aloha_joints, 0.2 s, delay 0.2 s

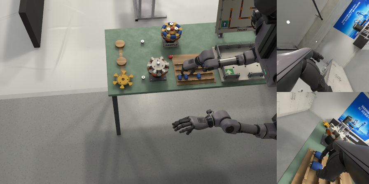R joints -23 2 104 -7 -44 13, 337 -295 858, 0 0 -100, 99 -16 0, 19, tips 15 23 124, 23 70 125, 5 44 74, -11 40 66, -27 38 59. L joints -18 8 125 158 25 -167, 484 216 1095, 72 25 -65, -69 13 -71, 96, tips 15 12 123, 26 -105 124, 5 -106 125, -16 -106 122, -40 -102 103. Torso joints 632. Base. Camera 781 836 2556, -5 -51 -86, -100 8 1
[-0.315, 0.141, 2.184, 2.765, 0.435, -2.916, 1.00, 0.015, 0.012, 0.123, 0.026, -0.105, 0.124, 0.005, -0.106, 0.125, -0.016, -0.106, 0.122, -0.040, -0.102, 0.103, -0.410, 0.028, 1.812, -0.115, -0.772, 0.235, 0.20, 0.015, 0.023, 0.124, 0.023, 0.070, 0.125, 0.005, 0.044, 0.074, -0.011, 0.040, 0.066, -0.027, 0.038, 0.059, 0.632, 0.000, 0.000, 0.000]

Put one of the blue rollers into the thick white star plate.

[-0.315, 0.141, 2.184, 2.766, 0.435, -2.916, 1.00, 0.015, 0.012, 0.123, 0.026, -0.105, 0.124, 0.005, -0.106, 0.125, -0.016, -0.106, 0.122, -0.040, -0.102, 0.103, -0.397, 0.025, 1.752, -0.124, -0.726, 0.243, 0.19, 0.015, 0.023, 0.124, 0.022, 0.070, 0.125, 0.005, 0.044, 0.075, -0.011, 0.040, 0.067, -0.027, 0.037, 0.059, 0.632, 0.000, 0.000, 0.000]
